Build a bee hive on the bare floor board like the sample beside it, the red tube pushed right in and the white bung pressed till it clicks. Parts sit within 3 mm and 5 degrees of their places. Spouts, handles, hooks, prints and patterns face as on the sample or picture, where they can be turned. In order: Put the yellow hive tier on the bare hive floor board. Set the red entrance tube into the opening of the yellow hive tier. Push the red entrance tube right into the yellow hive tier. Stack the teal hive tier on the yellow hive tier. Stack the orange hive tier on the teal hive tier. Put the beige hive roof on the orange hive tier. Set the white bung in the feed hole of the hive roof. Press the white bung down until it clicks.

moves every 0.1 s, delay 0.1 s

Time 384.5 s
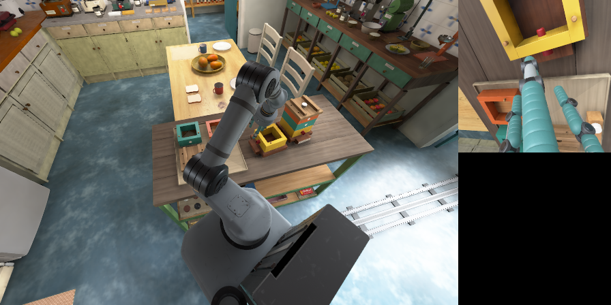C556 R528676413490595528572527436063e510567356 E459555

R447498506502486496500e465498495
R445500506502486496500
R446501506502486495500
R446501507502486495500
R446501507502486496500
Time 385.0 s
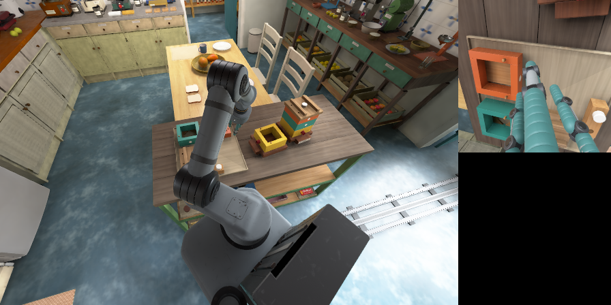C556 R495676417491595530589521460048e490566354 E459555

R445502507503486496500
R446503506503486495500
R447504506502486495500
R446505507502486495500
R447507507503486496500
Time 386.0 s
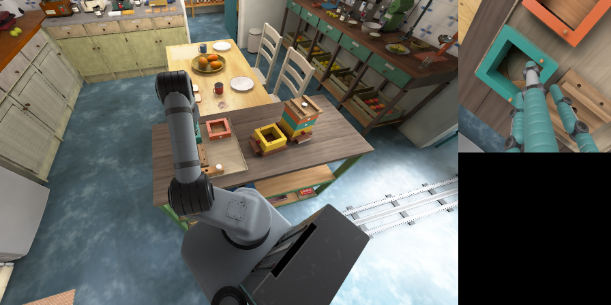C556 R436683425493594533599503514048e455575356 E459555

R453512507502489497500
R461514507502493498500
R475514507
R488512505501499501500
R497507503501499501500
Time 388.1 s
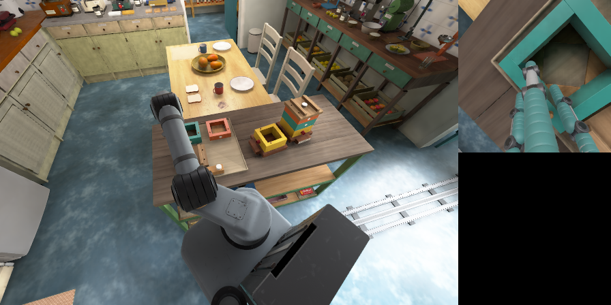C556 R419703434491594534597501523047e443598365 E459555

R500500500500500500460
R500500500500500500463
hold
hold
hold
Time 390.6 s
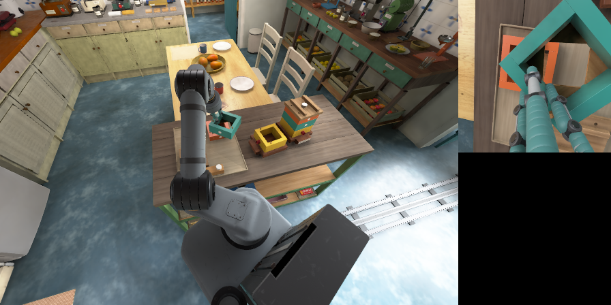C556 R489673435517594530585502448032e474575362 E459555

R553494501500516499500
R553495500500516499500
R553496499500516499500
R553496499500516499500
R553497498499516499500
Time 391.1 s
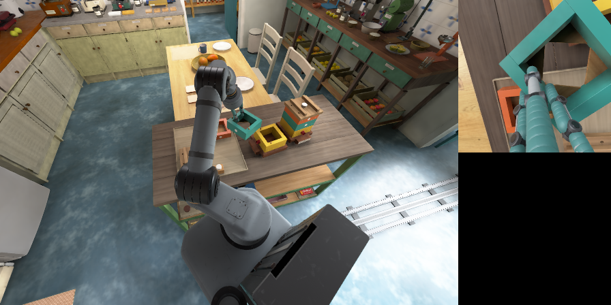C556 R515671435525594524567501426032e488576366 E459555

R553497498500516499500
R552499498500516500500
R552499498500515500500
R548502498500511499500
R541506496500507499500
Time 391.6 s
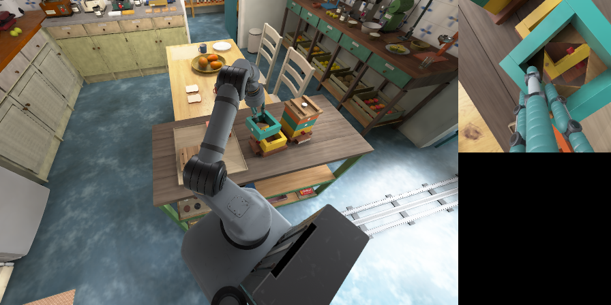C556 R545670434530594516542501409032e504580371 E459555

R525509497500504499500
R511509498
R502505500
R499501499
R499499499499500500500
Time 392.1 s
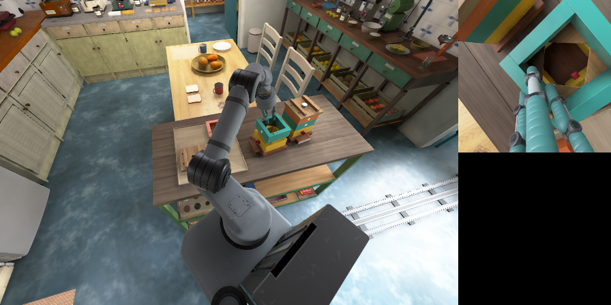C556 R555675433532594514538501407032e508583372 E459555

hold
hold
R499503500
R500506499499500499500
R500507499
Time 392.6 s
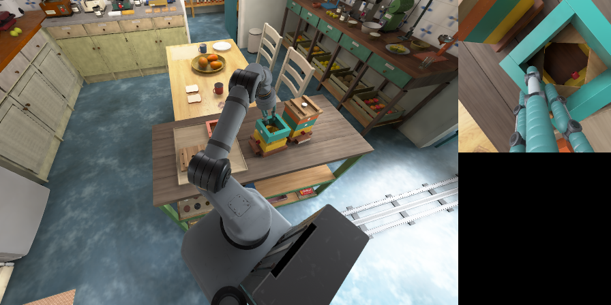C556 R554676433532594514538501407032e508584373 E459555

R500507499
R500507499
R500506500
R500504500
R500504500
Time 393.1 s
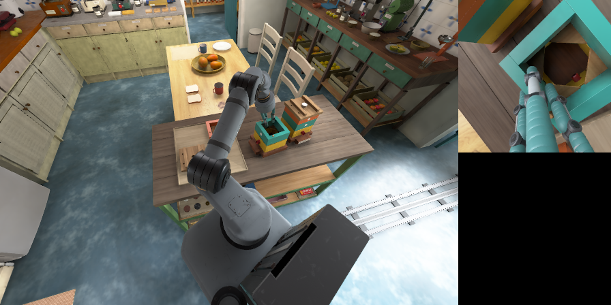C556 R554680433532594514538500407032e508586374 E459555

hold
hold
hold
R500501500500499500516
hold
hold
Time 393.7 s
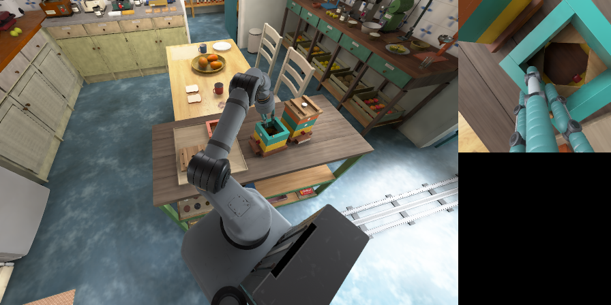C556 R555681433532594514539501408037e508587374 E459555

hold
hold
R500500499
R499497499
R497492499
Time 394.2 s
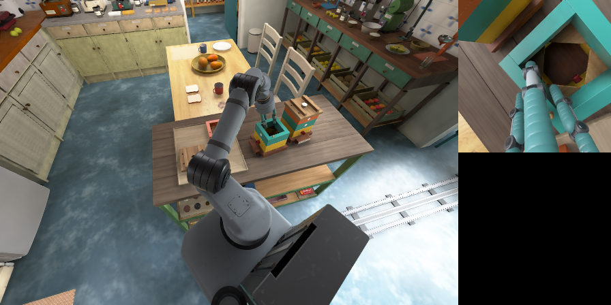C556 R554681433532594514539501408048e508586374 E459555

R494482497
R490471495
R482468495499499500500e485483489
R474474497498495501500e484484491
R469486500498490502500e485487492
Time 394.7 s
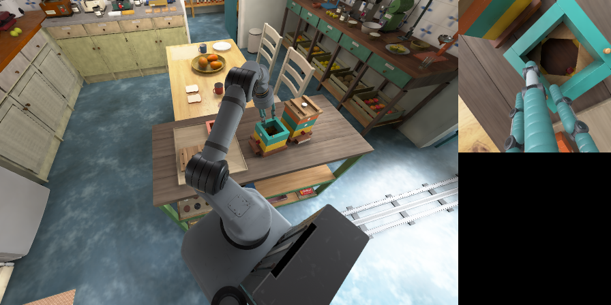C556 R546667431531594515542500409048e502577369 E459555

R466497502497485502500
R465504503497483502500
R464505503498483502500
R464506503498482502500
R464507503498482502500
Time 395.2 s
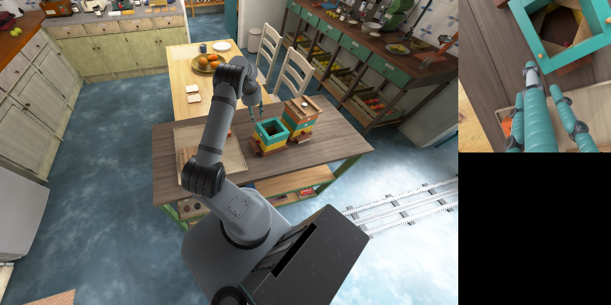C556 R529668432524595519565499424048e494574367 E459555

R464508503499482502500
R464508504500482502500
R465508504500482502500
R465509503500482502500
R465510503500482501500
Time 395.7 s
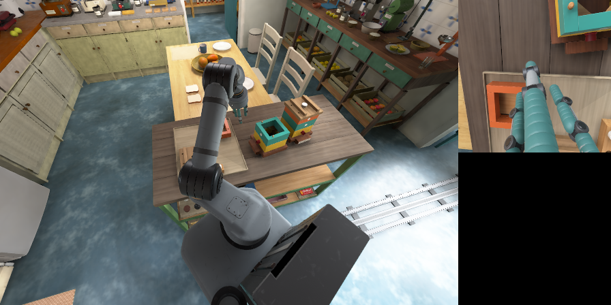C556 R509672434513596524587500452048e487574366 E459555

R466510503501482501500
R466512503501482501500
R466513503501482501500
R466513503502482500500
R466514503503482500500
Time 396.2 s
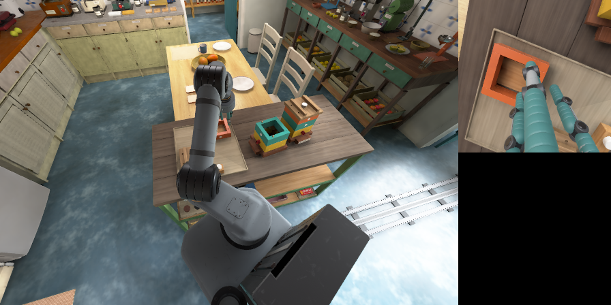C556 R490679436504596528599501484048e480576366 E459555

R466515503503482500500
R468515503503483500500
R469516504503484500500
R469519504502486500500
R476519505502490500500
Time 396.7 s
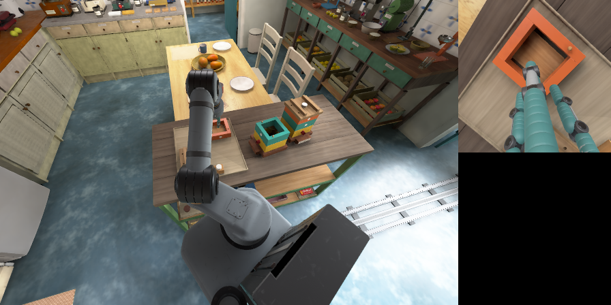C556 R472687438495594533599500517048e474582369 E459555

R486516505
R495510503501499501500
hold
R500500501
hold
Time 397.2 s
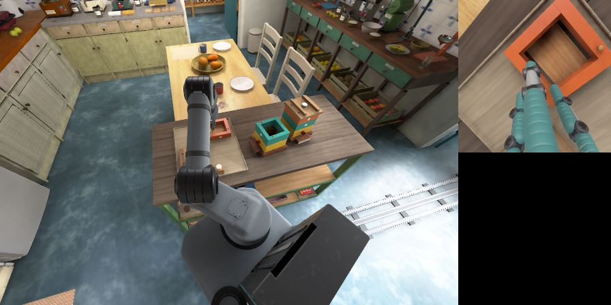C556 R467693440492594534597500523048e472586370 E459555

hold
R500503502
R500508503
R499515506
R497519508
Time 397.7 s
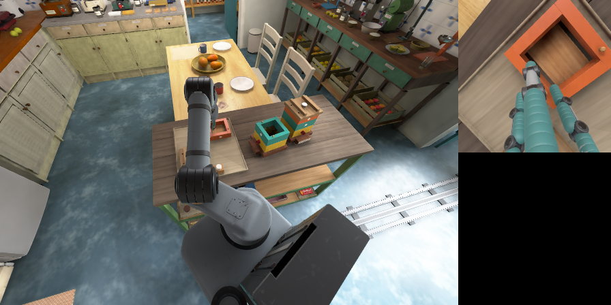C556 R466697442492594534597500523048e472589372 E459555

R498519508
R498518506
R499514505
R499510504
hold
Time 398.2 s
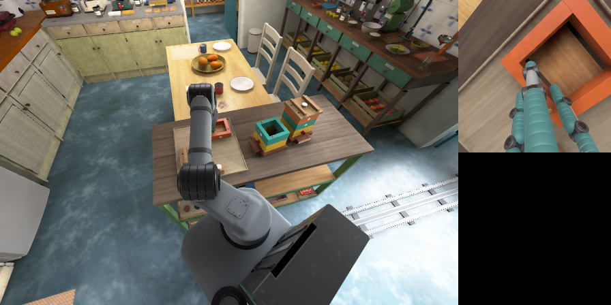C556 R465706445492594534597500523048e472597376 E459555

hold
hold
R500500499500500500460
R500501500500500500460
R500500500500500500460
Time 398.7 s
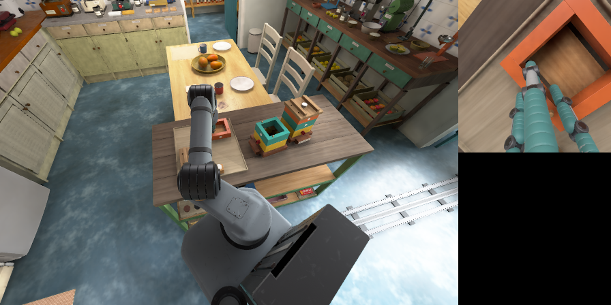C556 R465706445492594534597500523047e472597376 E459555

R500500500500500500460
R500500500500500500463
hold
hold
hold
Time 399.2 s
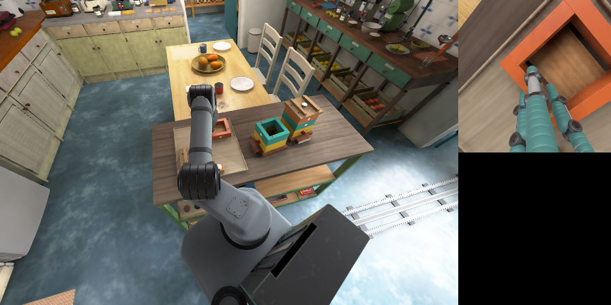C556 R465706445492594534597500523032e472597376 E459555

hold
hold
R500494500
R501486500
R505472500500502500500
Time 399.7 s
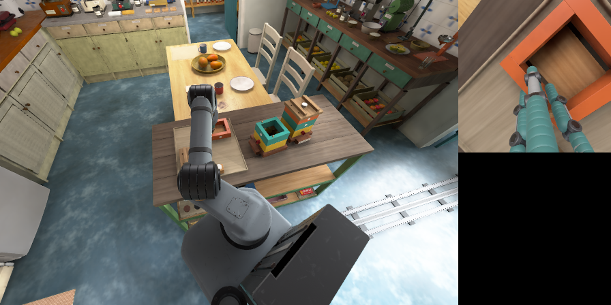C556 R465705445492594534597500523032e472595375 E459555

R511462499500505500500e503475489
R520461498500510499500
R527466498500516499500
R530469499500518500500
R532471500500519499500
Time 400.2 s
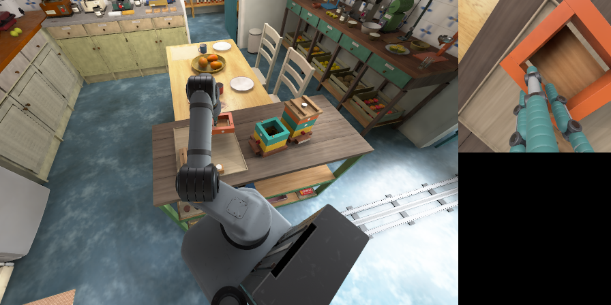C556 R476685444498594535600501501032e476582370 E459555

R534471499500519499500
R534472499500519499500
R536473498500519499500
R537474498500519499500
R538475497500518499500
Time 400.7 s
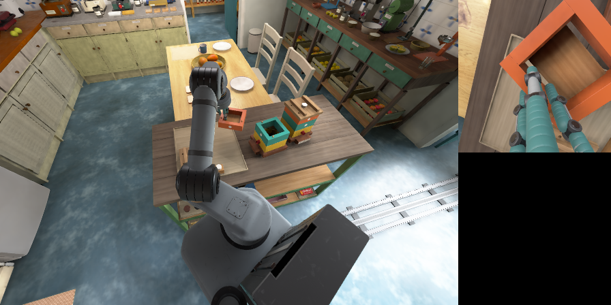C556 R495670443511594532594501465032e481575366 E459555

R539476497500518499500
R540478496500519500500
R541480496500519500500
R543483494500518499500
R545486493499518499500
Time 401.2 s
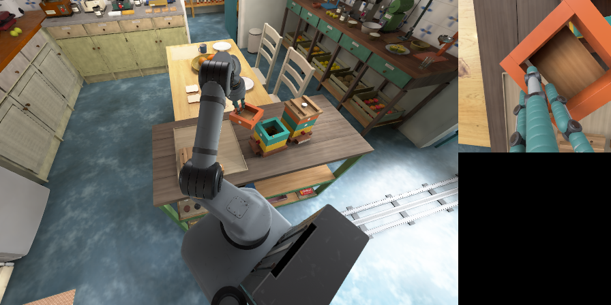C556 R518659440521594526576501434032e489571366 E459555

R546491493499518499500
R546496493500518499500
R547499491500518499500
R547501490500518499500
R543509491500515499500
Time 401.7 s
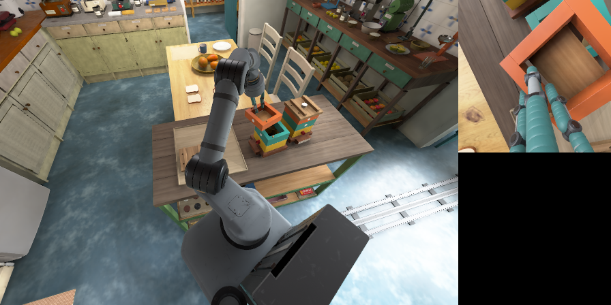C556 R541657436529594518551501414032e502573369 E459555

R536515492499511499500
R521516495499506499500
R507513498
R500507498
R499501499500500500500
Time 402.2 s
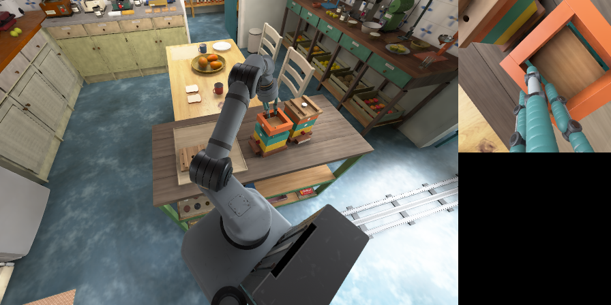C556 R555665433532594513538500408032e508578372 E459555

hold
hold
R500502499
R499505498499500499500
R500507498
